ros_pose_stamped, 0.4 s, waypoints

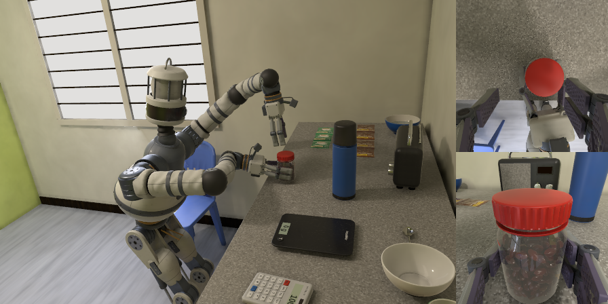R 500 102 41, 96 19 -21, 19 -98 0, 64. L 478 124 160, 16 -3 -99, 3 -100 4, 83. Camera 786 -1147 655, -36 85 -38, 93 35 -10
right_pose: {position: {x: 0.4996, y: 0.1019, z: 0.0411}, orientation: {x: -0.775, y: -0.077, z: -0.624, w: 0.061}}
right_gripper: {position: 0.0643}
left_pose: {position: {x: 0.4783, y: 0.1238, z: 0.1604}, orientation: {x: 0.997, y: 0.015, z: 0.078, w: 0.018}}
left_gripper: {position: 0.0828}

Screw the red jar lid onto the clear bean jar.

right_pose: {position: {x: 0.5367, y: 0.0784, z: 0.0527}, orientation: {x: -0.774, y: -0.076, z: -0.626, w: 0.061}}
right_gripper: {position: 0.0545}
left_pose: {position: {x: 0.4509, y: 0.1633, z: 0.2016}, orientation: {x: 0.979, y: 0.015, z: 0.195, w: 0.053}}
